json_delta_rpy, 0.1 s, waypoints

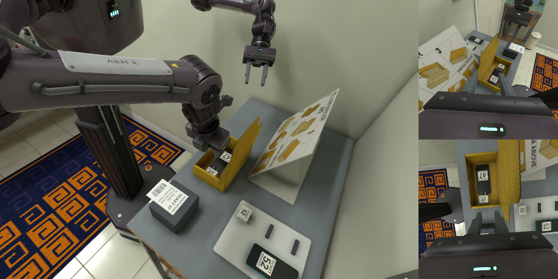R 460 -165 216, 10 27 -96, 95 -32 1, 28. L 536 122 306, 8 -80 -59, -99 -10 0, 46. Base. Camera 541 -556 682, -16 67 -72, 96 28 5

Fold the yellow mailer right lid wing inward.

{"right": {"position": {"x": 25.0, "y": -35.2, "z": 4.7}, "rotation": {"roll": 0.8, "pitch": 0.2, "yaw": 0.3}, "grip": 0.22}, "left": {"position": {"x": -1.2, "y": -50.9, "z": -2.3}, "rotation": {"roll": 0.3, "pitch": -0.1, "yaw": -0.6}}, "base": {"forward": -0.1, "left": -0.1, "turn_left": 0.0}}
